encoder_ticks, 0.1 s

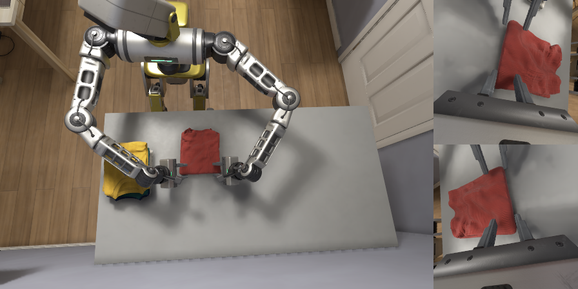R joints 85 11 -102 67 -53 59 -48, 466 77 849, -24 56 -79, 97 7 -24, 39. L joints 80 55 -94 83 -56 71 -63, 457 211 850, -16 -59 -79, -97 -7 24, 36. Torso joints 363. Base. Camera 630 178 1902, -26 3 -96, -2 100 4
3013,2174,885,2808,1443,2718,1503,39,2959,2670,975,2996,1412,2856,1331,36,363,0,0,2048

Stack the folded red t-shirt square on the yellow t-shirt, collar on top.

3000,2167,882,2794,1440,2718,1495,39,2945,2664,974,2986,1409,2847,1321,36,363,0,0,2048
